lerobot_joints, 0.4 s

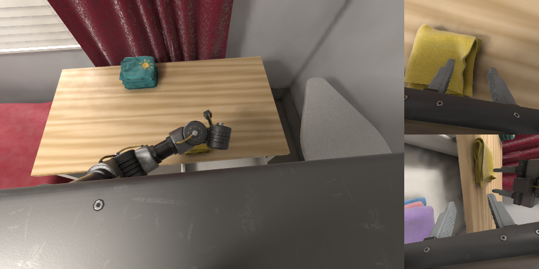R joints -9 22 -99 101 84 -10 -85, 213 -84 906, 89 22 -41, 38 14 91, 53. L joints 26 -4 -67 86 -38 -95 104, 412 -62 907, 42 9 -90, 2 -100 -9, 56. Torso joints 944. Base. Camera 109 -6 1616, 40 -4 -91, -9 -100 0
{"right_j1.pos": -9.4, "right_j2.pos": 21.5, "right_j3.pos": -99.4, "right_j4.pos": 101.4, "right_j5.pos": 83.6, "right_j6.pos": -10.4, "right_j7.pos": -85.0, "right_grip.pos": 48, "left_j1.pos": 25.7, "left_j2.pos": -3.6, "left_j3.pos": -66.5, "left_j4.pos": 85.5, "left_j5.pos": -38.0, "left_j6.pos": -94.6, "left_j7.pos": 103.7, "left_grip.pos": 51, "t1.pos": 944.1, "forward.pos": 0.0, "left.pos": 0.0, "turn_left.pos": 0.0}

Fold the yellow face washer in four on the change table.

{"right_j1.pos": -9.4, "right_j2.pos": 21.6, "right_j3.pos": -99.4, "right_j4.pos": 101.6, "right_j5.pos": 83.6, "right_j6.pos": -10.4, "right_j7.pos": -84.9, "right_grip.pos": 48, "left_j1.pos": 19.9, "left_j2.pos": -2.4, "left_j3.pos": -53.2, "left_j4.pos": 91.8, "left_j5.pos": -45.1, "left_j6.pos": -96.0, "left_j7.pos": 96.2, "left_grip.pos": 31, "t1.pos": 943.7, "forward.pos": 0.1, "left.pos": 0.0, "turn_left.pos": 0.0}
